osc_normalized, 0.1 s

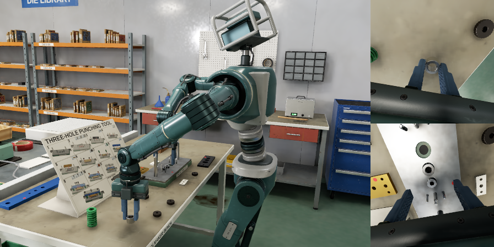R 374 33 74, -1 1 -100, -100 1 1, 78. L 288 492 38, 0 0 -100, -97 -23 0, 26. Base. Camera -210 1334 561, 34 -92 -21, -94 -35 2

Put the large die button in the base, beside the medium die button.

[-0.023, -0.050, 0.077, 0.004, 0.000, -0.140, -0.42, -0.022, -0.132, 0.057, -0.003, -0.004, -0.014, 0.99, 0.000, 0.000, 0.000]
